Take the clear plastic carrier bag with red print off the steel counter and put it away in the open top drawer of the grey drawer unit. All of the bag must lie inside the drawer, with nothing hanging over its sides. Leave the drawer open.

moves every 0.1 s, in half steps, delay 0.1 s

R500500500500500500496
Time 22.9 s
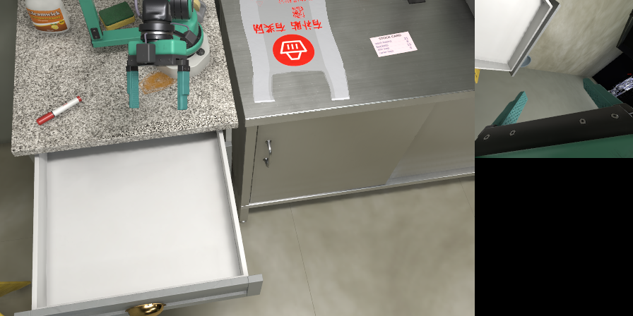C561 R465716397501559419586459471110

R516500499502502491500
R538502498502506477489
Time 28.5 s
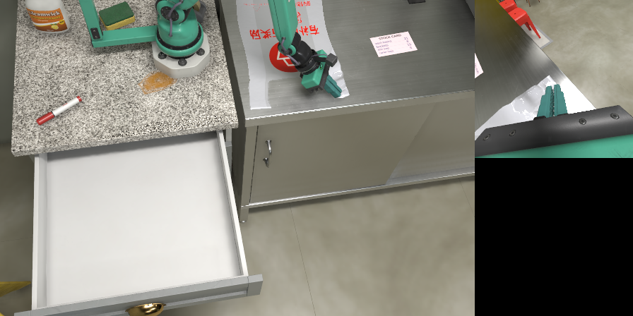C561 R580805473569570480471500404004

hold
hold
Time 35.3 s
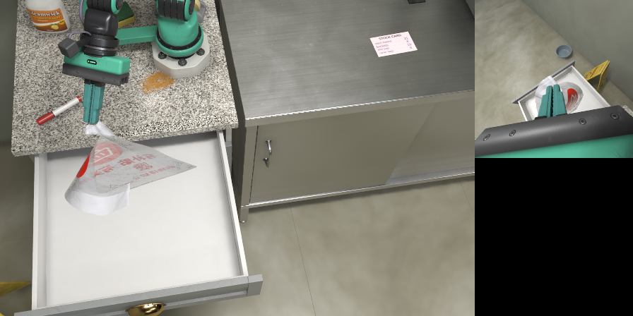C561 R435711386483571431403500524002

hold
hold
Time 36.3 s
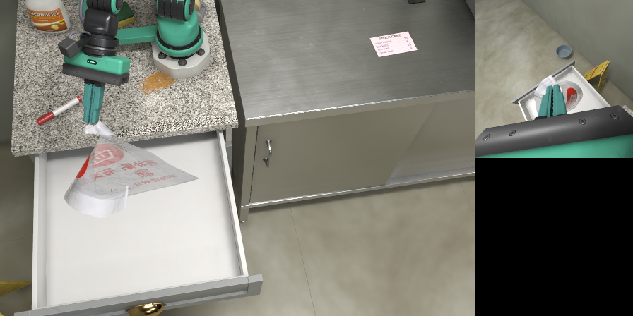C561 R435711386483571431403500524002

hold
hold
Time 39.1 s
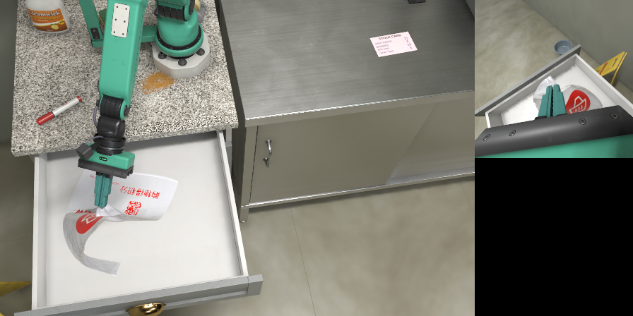C561 R428778367482569429403500524002

R491624458497500500500
R491624458
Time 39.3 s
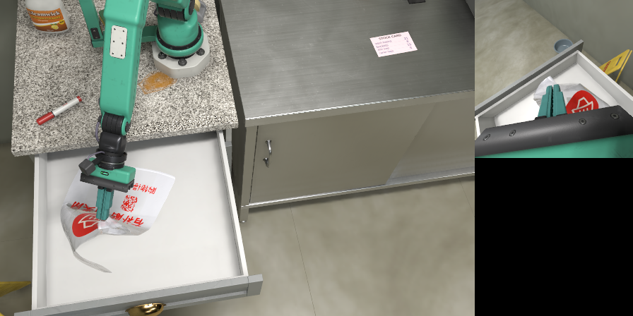C561 R428788363482568429403500524002

R492624460
R493624462499498502500
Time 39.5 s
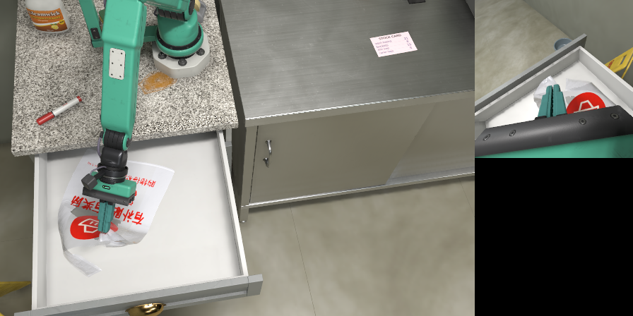C561 R427799360482568429403500524002

R493624465
R494624468
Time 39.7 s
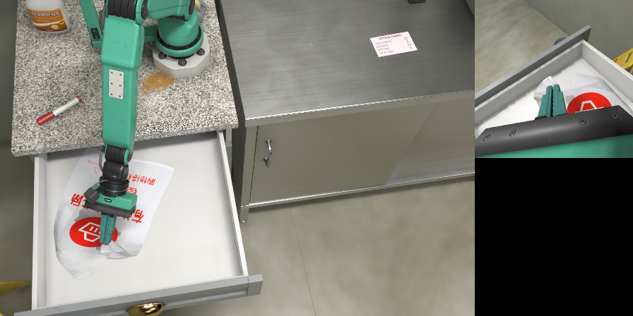C561 R426812356482568428403499524002

R496618472497500500500
R497606478
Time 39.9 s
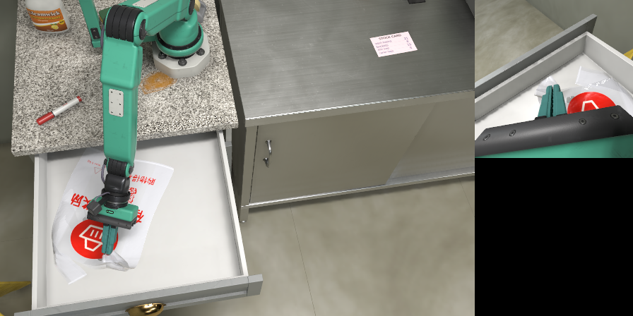C561 R426820354482567428403499523002

R496584485
R497562490
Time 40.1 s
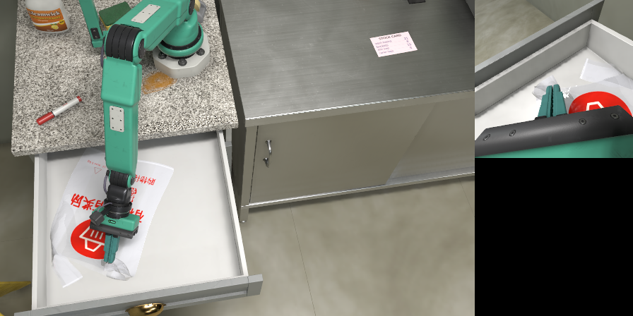C561 R425829352482567428403499523002

R498536496
hold
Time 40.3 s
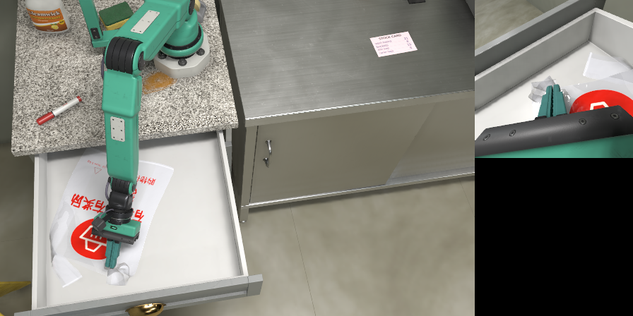C561 R425835351482567428403499524002

hold
hold
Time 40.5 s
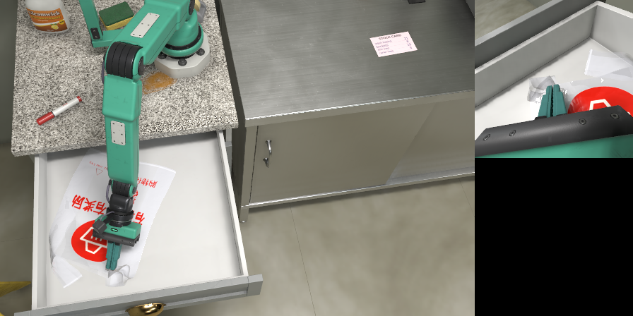C561 R425835351482567428403499524002

hold
hold
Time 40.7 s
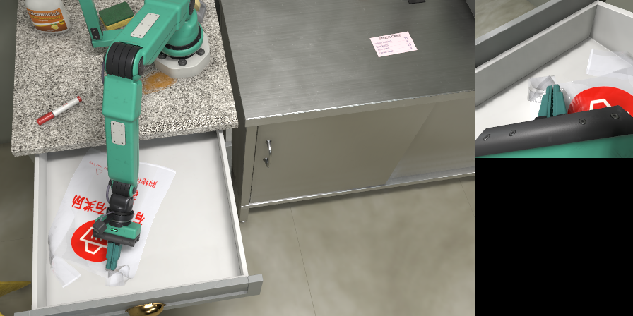C561 R425835351482567428403499524002

hold
R500500500500500500540
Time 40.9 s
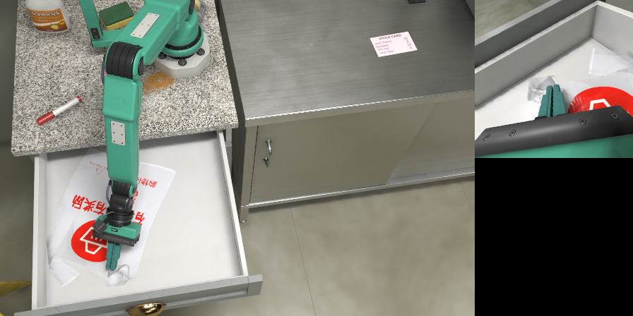C561 R425835351482567428403499524002

R500500500500500500540
R500500500500500500540
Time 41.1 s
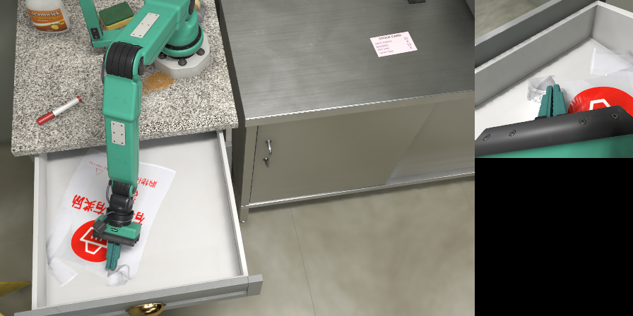C561 R425835351482567428403499524007

R500500500500500500527
hold
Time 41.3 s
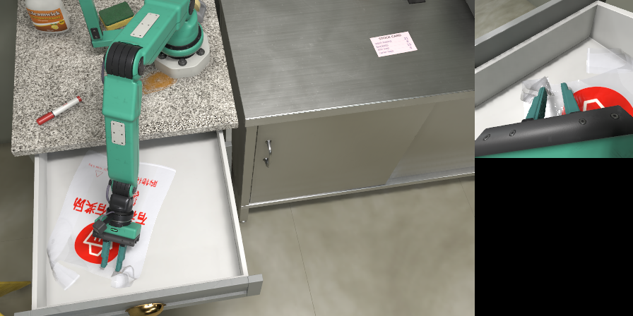C561 R425835351482567428403499524042

hold
R500500500500500500517
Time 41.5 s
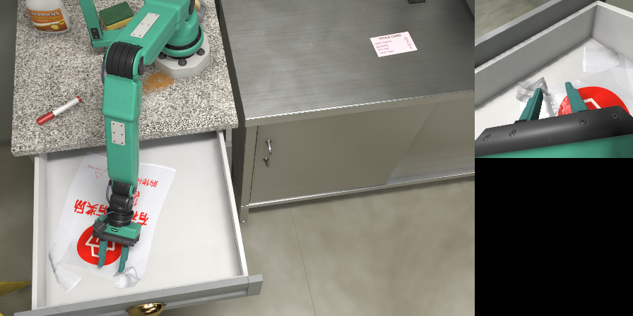C561 R425835351482567428403499524045

R501486508
R504466518500500500524
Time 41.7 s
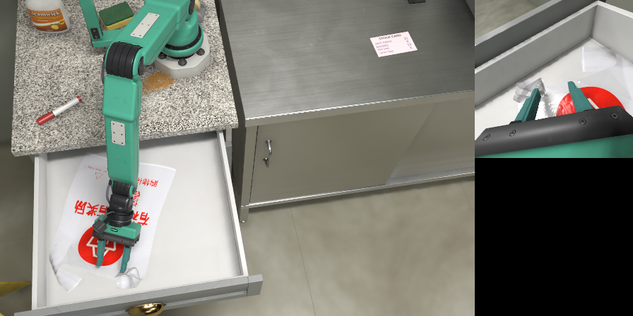C561 R425835351482567428403499524062

R509434532
R511408543500500500517
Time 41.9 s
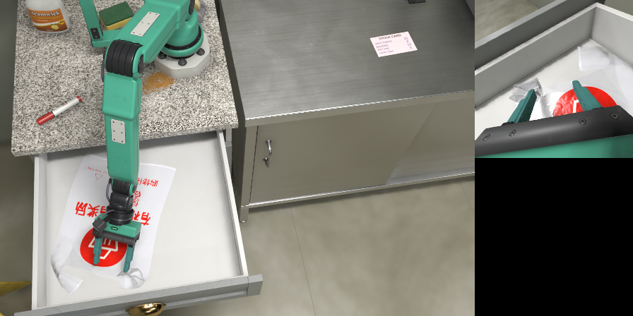C561 R426832353482567428403499524086

R513388547
R513378547503500500507
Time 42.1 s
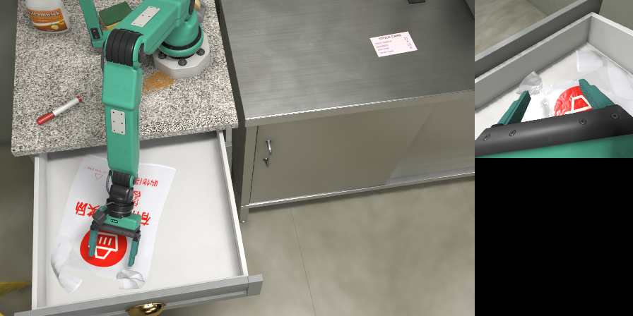C561 R427824357482566427403499524100

R512372541
R512370538503500500503
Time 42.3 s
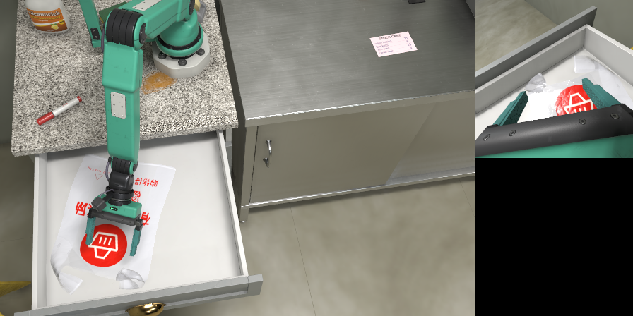C561 R428813360482567428403499523107

R511374533503500500500
R509382529
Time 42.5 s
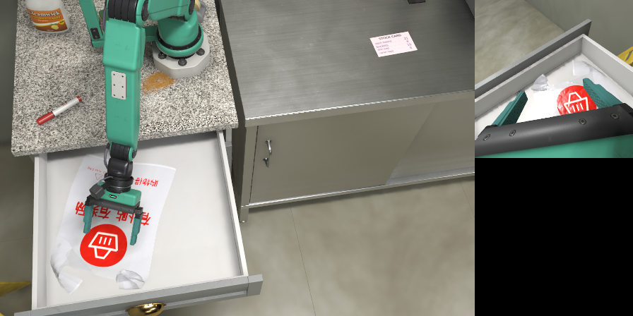C561 R429799364482567428403499523110

R508398523503500500500
R507414518
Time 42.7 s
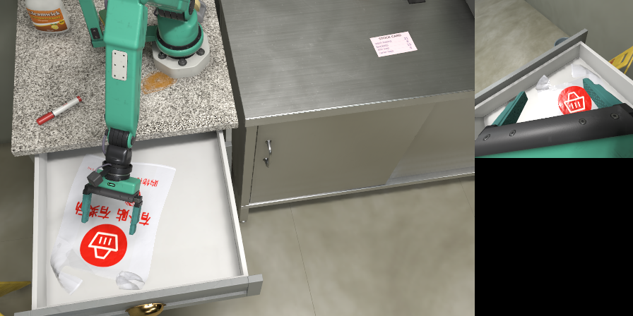C561 R430790366482568429403499523110

R505442511
hold
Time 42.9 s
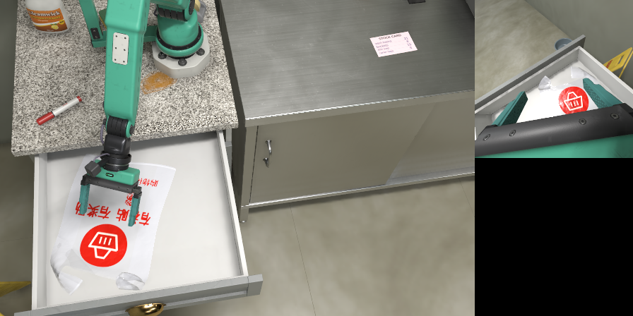C561 R430785368483568429403499523110

R500490503
hold
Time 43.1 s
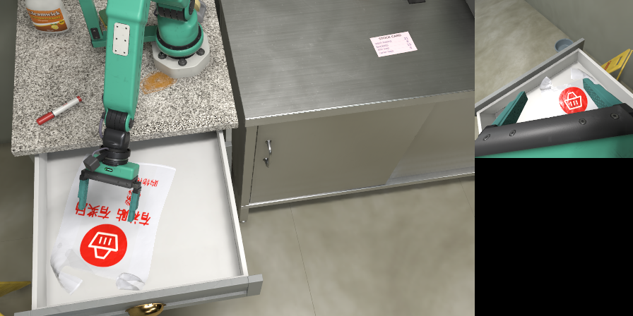C561 R430783368483568429403499523110

hold
hold
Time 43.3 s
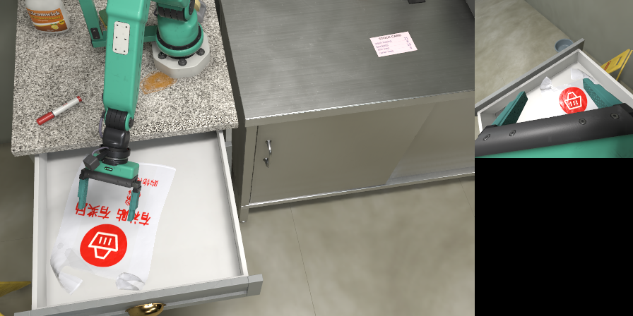C561 R430783368483568429403499523110

hold
hold
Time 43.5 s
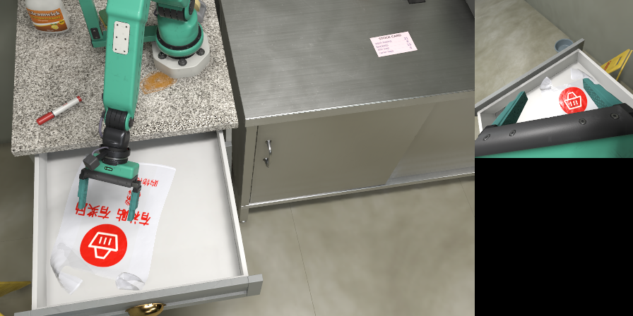C561 R430783368483568429403499523110

hold
hold
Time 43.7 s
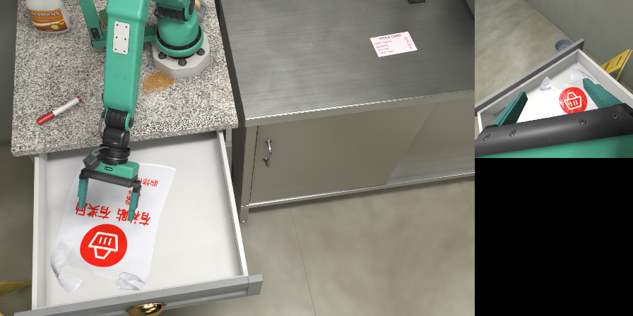C561 R430783368483568429403499523110

hold
hold
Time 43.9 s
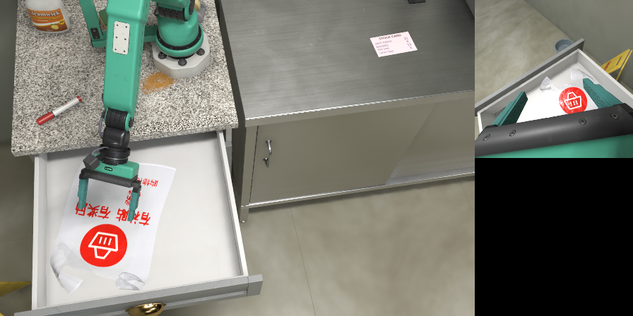C561 R430783368483568429403499523110

done
